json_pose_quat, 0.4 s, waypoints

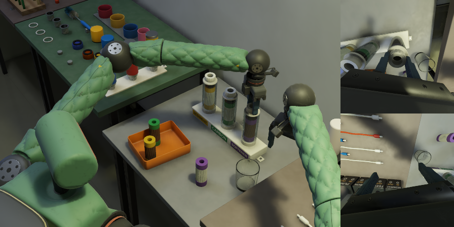R 591 -453 233, 0 0 -100, 0 100 0, 110. L 838 -206 125, 0 -1 -100, -66 -76 0, 42. Camera -467 -785 1292, 61 45 -65, 58 -81 -2
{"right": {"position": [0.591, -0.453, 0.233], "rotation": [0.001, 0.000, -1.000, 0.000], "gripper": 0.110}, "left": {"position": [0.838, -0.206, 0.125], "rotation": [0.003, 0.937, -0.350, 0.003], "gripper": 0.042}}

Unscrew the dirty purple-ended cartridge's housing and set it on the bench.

{"right": {"position": [0.591, -0.454, 0.233]}, "left": {"position": [0.838, -0.207, 0.125], "rotation": [-0.001, 0.995, 0.103, -0.001], "gripper": 0.030}}
